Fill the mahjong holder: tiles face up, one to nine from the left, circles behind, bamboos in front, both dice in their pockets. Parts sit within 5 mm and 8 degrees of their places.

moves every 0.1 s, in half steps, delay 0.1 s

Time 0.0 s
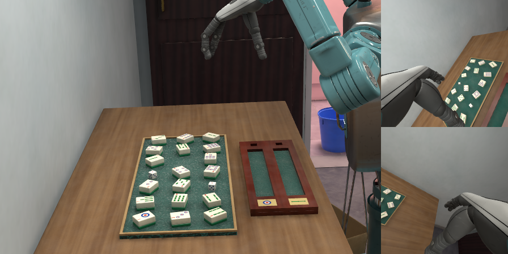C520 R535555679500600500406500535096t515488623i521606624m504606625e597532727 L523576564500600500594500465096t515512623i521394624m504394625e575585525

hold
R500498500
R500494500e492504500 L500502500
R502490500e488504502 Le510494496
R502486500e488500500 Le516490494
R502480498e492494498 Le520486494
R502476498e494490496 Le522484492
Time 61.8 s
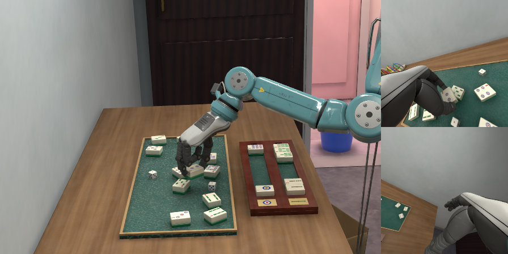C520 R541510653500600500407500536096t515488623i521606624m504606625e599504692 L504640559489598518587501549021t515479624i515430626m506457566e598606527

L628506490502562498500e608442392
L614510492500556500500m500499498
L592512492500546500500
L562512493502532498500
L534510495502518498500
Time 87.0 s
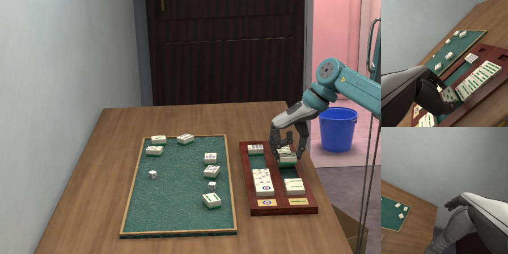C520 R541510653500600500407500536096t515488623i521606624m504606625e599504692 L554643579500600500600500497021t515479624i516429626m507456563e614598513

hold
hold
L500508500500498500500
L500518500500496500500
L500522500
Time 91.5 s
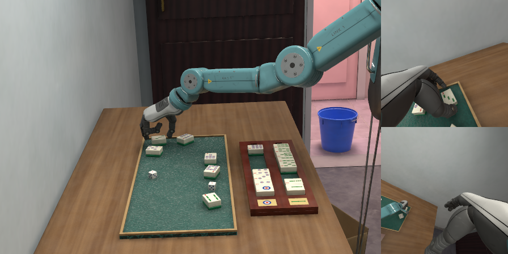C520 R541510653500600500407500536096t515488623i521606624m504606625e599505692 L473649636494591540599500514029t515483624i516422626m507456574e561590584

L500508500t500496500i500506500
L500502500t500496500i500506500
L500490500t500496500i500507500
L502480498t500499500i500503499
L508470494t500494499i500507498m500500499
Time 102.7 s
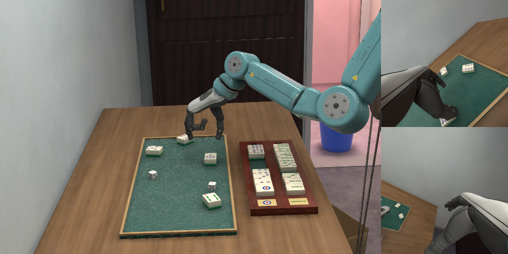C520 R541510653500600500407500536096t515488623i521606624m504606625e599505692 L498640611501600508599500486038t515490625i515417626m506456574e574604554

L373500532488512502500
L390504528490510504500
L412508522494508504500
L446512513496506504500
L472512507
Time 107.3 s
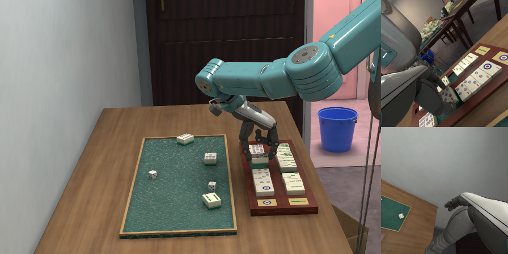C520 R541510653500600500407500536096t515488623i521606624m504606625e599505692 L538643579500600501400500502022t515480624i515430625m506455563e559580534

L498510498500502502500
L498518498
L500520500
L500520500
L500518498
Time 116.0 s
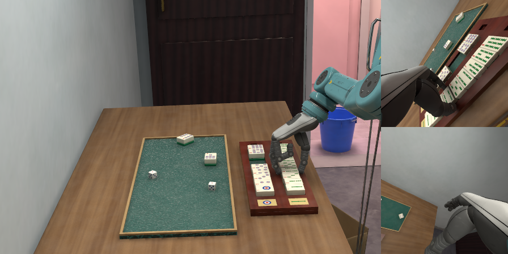C520 R541510653500600500407500536096t515488623i521606624m504606625e599505692 L554650572499598479600500498025t515482624i515428625m506455563e589587510

L498488500t500502500i500497500
L494476504500506500500t500508500i500491500m500501504
L484466510500518500500i500491500m500500506
L460464525500542500500t500505500i500493500m500500506
L439470539500564498500t500501500m500500506
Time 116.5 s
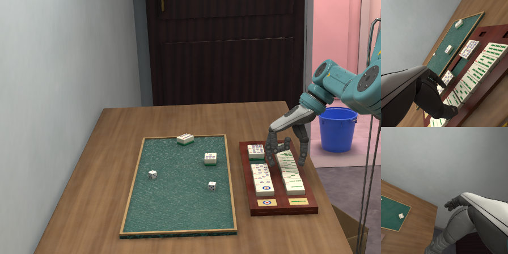C520 R541510653500600500407500536096t515488623i521606624m504606625e599505692 L550643574496598479599500483038t515489624i515418626m506455568e586582508

L423480547500582498500m500501505
L415490552502590498500m500501504
L417496550502590500500
L421498547502586500500
L427498543502578500500e448478527
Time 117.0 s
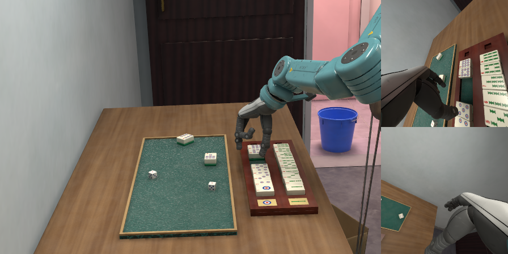C520 R541510653500600500407500536096t515488623i521606624m504606625e599505692 L528640587484598487558498419037t515489624i515417626m506457574e576573509

L433498539502568500500e447482535
L437498535502562502500
L441502533502562500500
L445506533502560500500
L458508527502546500500
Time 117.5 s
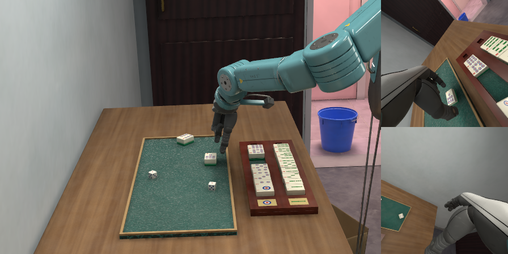C520 R541510653500600500407500536096t515488623i521606624m504606625e599505692 L511641597480598499503499400037t515489624i515417626m506457574e563572522

L478510516502526502500
L492506506500512502500
hold
hold
L500502500
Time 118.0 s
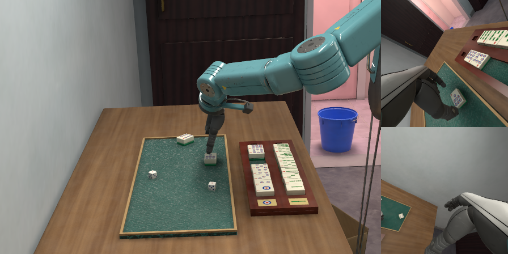C520 R541510653500600500407500536096t515488623i521606624m504606625e599504692 L508642600479598502491500400037t515489624i515417626m506457574e561574526

Lt500499500i500501500
L502512500t500495500i500505500
L500524500
L500532500t500496500i500505500
L500530500t500496500i500505500
L500524500i500505500
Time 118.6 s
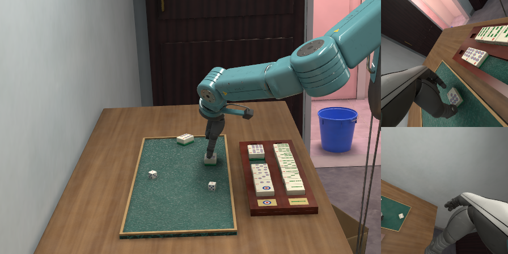C520 R541510653500600500407500536096t515488623i521606624m504606625e599505692 L508647600479598502491500400030t515484624i515423626m506457574e561577528

L500516500t500496500i500506500
L500510500t500496500i500506500
Lt500496500i500506500
L500494500t500498499i500503499
L500484498t501493499i501508498m500500498
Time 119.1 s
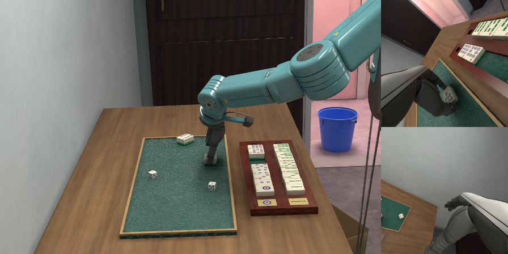C520 R541510653500600500407500536096t515488623i521606624m504606625e599505692 L508650600479598502491500400023t515481625i515429626m506457574e561578529

L504472498500494500500t501487498i502512497m500500497
L508466498500488500500i502512497m500500497
L518468498500472500500t500486497i501513497m500500497
L530474495500452500500m500500497
L540480497500440498500t501486497m500500497e535508463
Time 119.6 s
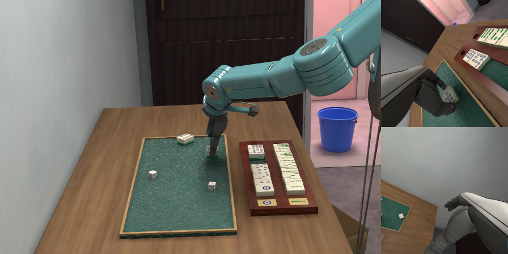C520 R540510653500600500407500536096t515488623i521606624m504606625e599505692 L511643599479598498506499400022t515480624i515430625m506457570e563573522

L542486497500434498500m500500497e548540475
L540492493500428500500e554560487
L544496493500420502500t501487498m500500497e552568501
L548498491500410502500e546570519
L550500491500406502500
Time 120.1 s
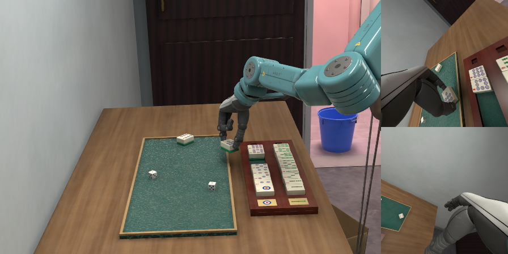C520 R540510653500600500407500536096t515488623i521606624m504606625e599505692 L523640597485598486566499425022t515480624i515430625m507456565e576588520

L552504491500406500500m500499498
L548510491500414500500
L540514493498428500500
L530514495498450500500
L518512498498474500500
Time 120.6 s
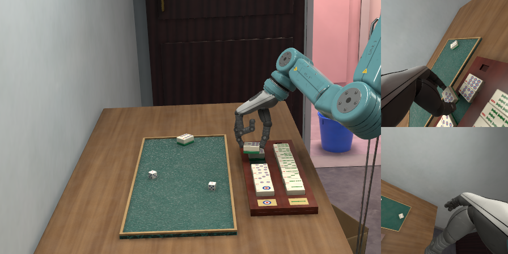C520 R541510653500600500407500536096t515488623i521606624m504606625e599504692 L536642594498598480599500490022t515480624i515430625m507456563e584603532

L508508500498490498500
hold
hold
hold
L500508500
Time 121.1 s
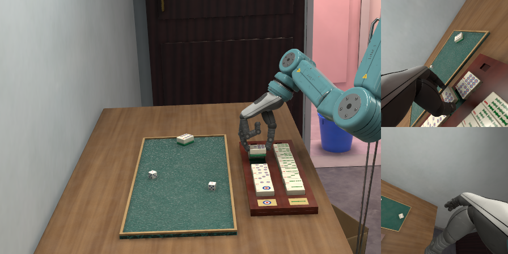C520 R541510653500600500407500536096t515488623i521606624m504606625e599504692 L537643594500598480600500498022t515480624i515430625m507456563e585604534

L500518502
L500522502
L500520500
L500516502
L500512504
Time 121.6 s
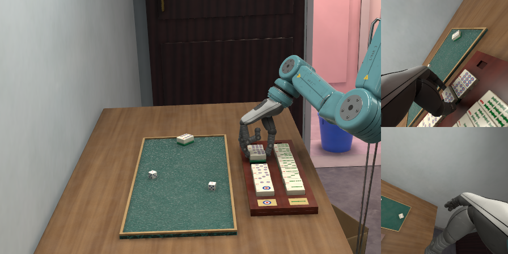C520 R541510653500600500407500536096t515488623i521606624m504606625e599504692 L537648594500598479600500498022t515480624i515430625m507456563e586605534

L500508502
hold
L500500500
hold
Lt501490498i502510498
L500502502t500497500i500503500
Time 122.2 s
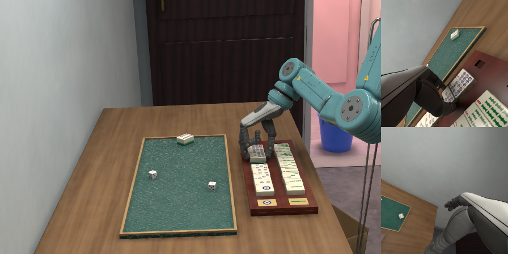C520 R541510653500600500407500536096t515488623i521606624m504606625e599504692 L537649595500598479600500498022t515480624i515430625m507456563e587606535

L500502502502500498500t500501500i500499500
L500502502t500501500i500499500
L500500500500500500500t500502500i500498500
L500494500t500502500i500498500
L500488502t500505500i500494500m500500502
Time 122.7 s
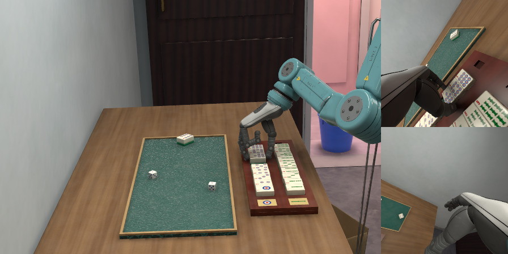C520 R541510653500600500407500536096t515488623i521606624m504606625e599504692 L537649595501598480600499498026t515483624i515427626m507456563e587606535

L492476506504496500500t500508500i500490500m500501506e486494502
L482466514510490500500t500506500m500502507
L459464531520480502500m500501507
L437470551532468503500m500500505
L423480565540460507500
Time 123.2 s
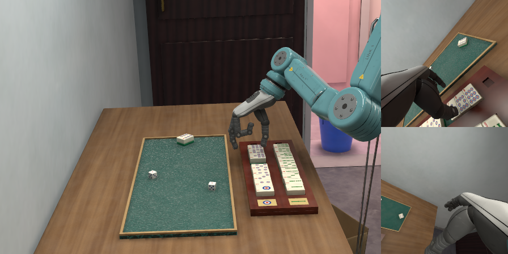C520 R541510653500600500407500536096t515488623i521606624m504606625e599504692 L529641602501600495599499512037t515490624i515417626m507457572e582606542

L415490572544456511500m500499502
L413496574544454515500e487512578
L413500574542454519500e489506580
L415502574540454523500e492502582
L419504573538456525500e481490574
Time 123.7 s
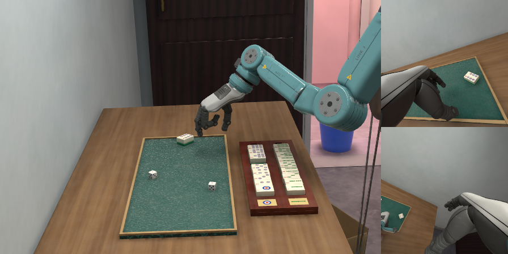C520 R541510653500600500407500536096t515488623i521606624m504606625e599504692 L506640623483594530586499551038t515490624i515417626m506456574e579609563

L431508563532462525500e481486564
L443510551524470522500e489486560
L465512533516480516500
L484512516508490510500
L496508506
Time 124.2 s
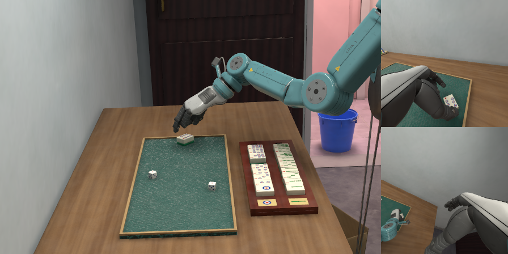C520 R541510653500600500407500536096t515488623i521606624m504606625e599504692 L492642635460582541572500570038t515490624i515417626m506456574e577606577

hold
hold
hold
L498514498t500495500i500505500
L498528498
L500534500i500505500
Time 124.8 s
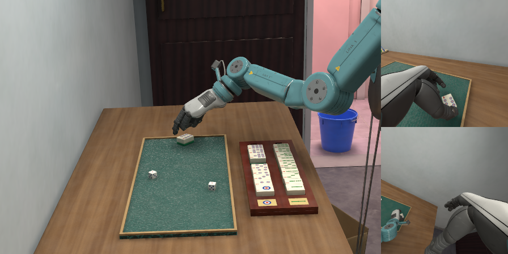C520 R541510653500600500407500536096t515488623i521606624m504606625e599504692 L492645635460582541571500570033t515487624i515421626m506456574e577606577

L500530500t500496500i500505500
L502522500t500496500i500506500
L500516500t500496500i500506500
L500508500t500496500i500506500
L500500500t500496500i500506500
